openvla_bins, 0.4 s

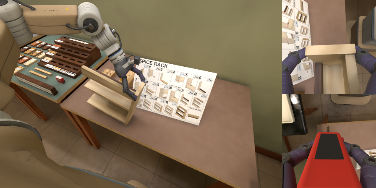R 386 176 277, 0 67 74, -86 -38 35, 34, tips 0 -27 145, 0 24 146. L -8 -20 573, 49 73 48, -41 68 -61, 72, tips 0 47 146, 0 -42 146. Base. Camera 696, 0 -67 -74

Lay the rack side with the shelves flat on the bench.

128 128 128 128 128 128 39 128 128 128 128 128 128 158 143 125 135 115 138 116 128 128 128 128 128 128 128 128 128
